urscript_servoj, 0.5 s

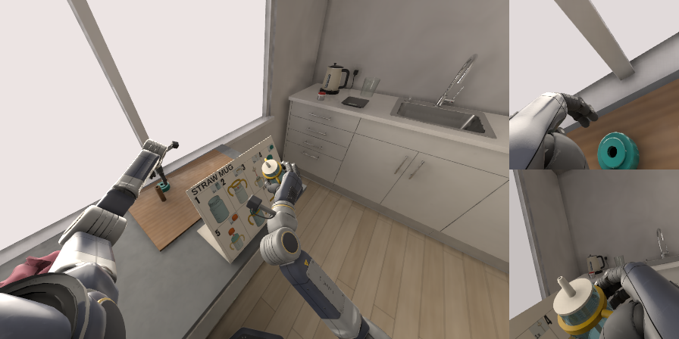R joints 3 22 -55 109 -57 -65 107, 532 19 264, 83 43 -35, 56 -62 55, 53, tips 15 14 124, 21 82 125, 4 82 125, -12 80 121, -27 78 109. L joints 45 69 -60 41 21 -74 64, 616 558 75, 0 0 -100, -34 -94 0, 76, tips 15 -1 125, 24 -92 125, 6 -92 126, -10 -41 66, -22 -39 60. Torso joints 538. Base. Head 10 40. Camera 118 16 628, 75 13 -65, 17 -99 0
servoj([0.0537, 0.3807, -0.9618, 1.9102, -0.9987, -1.1354, 1.8611]) # right
rq_move(113) # right
set_thumb([0.015, 0.014, 0.124]) # right
set_index([0.021, 0.082, 0.125]) # right
set_middle([0.004, 0.082, 0.125]) # right
set_ring([-0.012, 0.080, 0.121]) # right
set_little([-0.027, 0.078, 0.109]) # right
servoj([0.7858, 1.2026, -1.0425, 0.7191, 0.3662, -1.2923, 1.1123]) # left
rq_move(52) # left
set_thumb([0.015, -0.001, 0.125]) # left
set_index([0.024, -0.092, 0.125]) # left
set_middle([0.006, -0.092, 0.126]) # left
set_ring([-0.010, -0.041, 0.066]) # left
set_little([-0.022, -0.039, 0.060]) # left
set_torso([0.538])
set_base([0.000, 0.000, 0.0000])
set_head([0.1668, 0.7011])

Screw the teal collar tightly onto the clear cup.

servoj([0.0551, 0.3766, -0.9629, 1.9112, -1.0020, -1.1336, 1.8621]) # right
rq_move(153) # right
set_thumb([0.017, 0.038, 0.119]) # right
set_index([0.020, 0.069, 0.124]) # right
set_middle([0.005, 0.074, 0.123]) # right
set_ring([-0.012, 0.078, 0.121]) # right
servoj([0.7811, 1.1930, -1.0437, 0.7076, 0.3601, -1.2772, 1.1171]) # left
rq_move(73) # left
set_thumb([0.015, -0.004, 0.125]) # left
set_index([0.024, -0.088, 0.125]) # left
set_middle([0.006, -0.088, 0.126]) # left
set_little([-0.021, -0.039, 0.060]) # left
set_base([0.000, 0.000, -0.0003])
set_head([0.1639, 0.7013])
